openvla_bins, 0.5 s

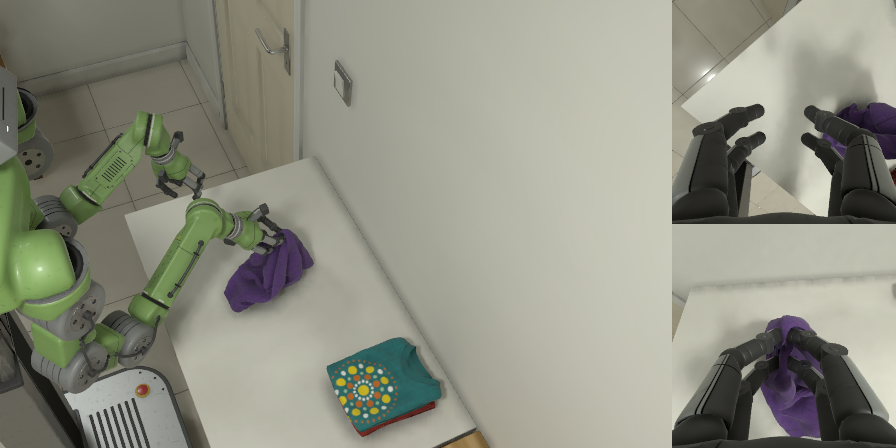R -155 34 1840, 55 18 81, 44 76 -47, 0, tips 19 -7 148, 18 8 148, -18 6 147, -18 -9 148. L -387 -90 1907, 19 51 84, 95 12 -28, 44, tips 18 30 146, 18 -30 147, -18 -30 147, -18 30 147. Base. Camera 1658, 5 -61 -79

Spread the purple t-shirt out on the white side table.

168 150 160 117 119 133 0 128 128 128 128 128 128 128 128 128 128 128 128 128 128 128 128 128 128 89 128 128 128 128 128 128 128 128 128 128 128 128 128 128 128
